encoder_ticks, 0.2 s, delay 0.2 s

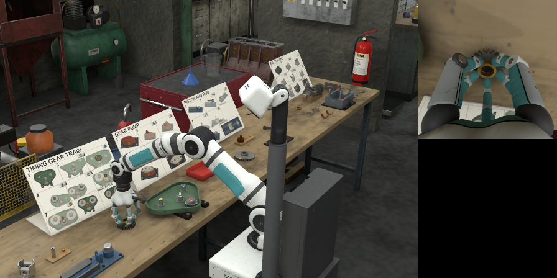R joints -8 46 76 0 58 -40, 698 87 30, -1 0 -100, 68 74 0, 34, tips 0 -26 147, 25 -7 148, 14 20 147, -15 20 147, -24 -8 147. Torso joints 627. Base. Camera -710 1381 1247, 55 -73 -41, -80 -60 0
1961,2577,2916,2050,2702,1593,34,0,-26,147,25,-7,148,14,20,147,-15,20,147,-24,-8,147,627,0,0,2048

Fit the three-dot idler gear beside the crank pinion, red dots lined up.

1961,2577,2914,2050,2703,1594,16,0,-3,132,-8,2,123,-4,-7,124,4,-5,125,6,2,124,627,0,0,2048
